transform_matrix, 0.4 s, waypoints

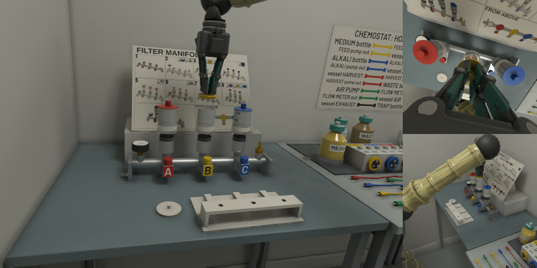R 766 -247 277, 0 1 -100, -49 -87 -1, 11. Camera 227 265 362, 70 -65 -29, -66 -75 8
matrix: 0.873 -0.488 0.003 0.766 -0.488 -0.873 0.010 -0.247 -0.002 -0.010 -1.000 0.277; gripper: 0.011

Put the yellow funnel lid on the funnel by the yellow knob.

matrix: 0.873 -0.488 0.003 0.767 -0.488 -0.873 0.004 -0.249 0.001 -0.005 -1.000 0.258; gripper: 0.009
